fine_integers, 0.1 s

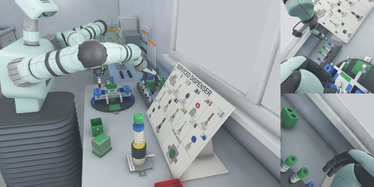R 605 -118 126, 0 0 -100, 100 4 0, 36, tips 13 15 104, 18 64 105, 3 64 105. L 350 -21 172, 1 0 -100, -99 17 -1, 7, tips 13 -29 104, 18 -48 105, 3 -49 105. Base. Camera 384 -1005 544, 17 88 -45, 98 -19 -1
60470,-11816,12643,-21752,-22645,73,3644,1256,1502,10429,1779,6394,10519,321,6418,10508,34993,-2051,17210,-20188,23973,-61,679,1316,-2944,10355,1799,-4825,10495,272,-4940,10474,0,0,0

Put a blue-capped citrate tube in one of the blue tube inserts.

60532,-11860,10852,-21735,-22644,50,3651,1268,1474,10433,1777,6371,10492,323,6476,10505,33614,-2519,16258,-20199,24100,77,0,1414,-4025,9973,1748,-4088,10224,320,-4472,10286,10,2,-1
